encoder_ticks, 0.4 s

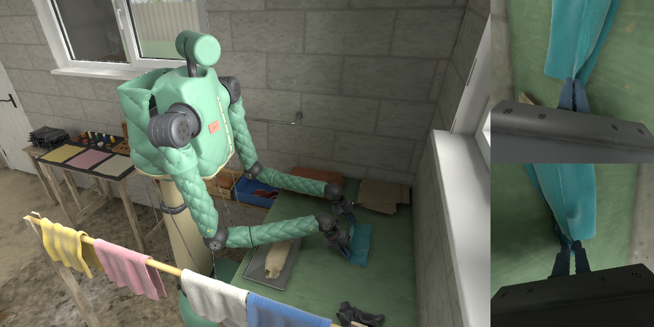R joints 10 0 -26 90 -13 -65 -61, 775 -8 834, 60 0 -80, 80 0 60, 10. L joints 6 12 -13 96 3 -62 -74, 776 232 834, 60 0 -80, -80 0 -60, 3. Torso joints 945. Base. Camera 758 -1065 1974, -35 77 -53, 92 38 -6
2159,2049,1753,3070,1902,1303,1352,10,2112,2182,1899,3136,2085,1338,1202,3,945,0,0,2048

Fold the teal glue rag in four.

2155,2051,1752,3063,1896,1328,1361,8,2106,2182,1898,3128,2078,1366,1205,4,945,0,0,2048
